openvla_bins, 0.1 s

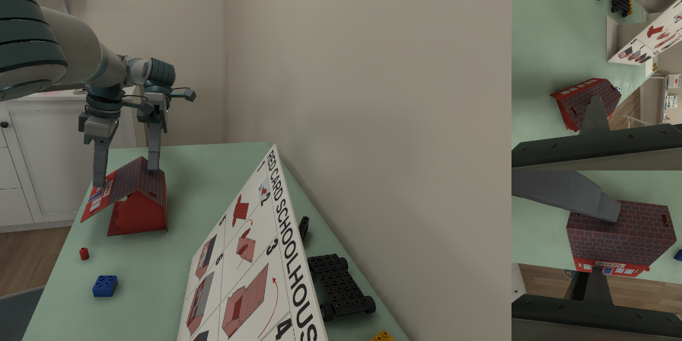R -368 24 733, -26 88 40, 22 46 -86, 0. L -246 -9 747, 4 95 -31, 19 -31 -93, 0. Camera 1317, 5 -89 -46

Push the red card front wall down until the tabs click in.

130 134 132 129 131 122 0 128 128 128 128 128 128 0
